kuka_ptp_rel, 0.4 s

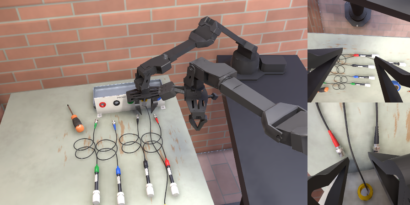R joints 35 52 50 -2 79 111, 524 -149 31, 0 -3 -100, 97 24 0, 40. L joints 52 21 69 2 90 52, 338 102 213, -3 -1 -100, 0 100 -1, 66. Camera 418 807 868, 6 -77 -64, -100 -5 -3

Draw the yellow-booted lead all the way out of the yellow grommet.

R: PTP_REL {A1 0.00, A2 0.11, A3 0.01, A4 0.03, A5 -0.02, A6 0.00}
R: GRIP(0.0)
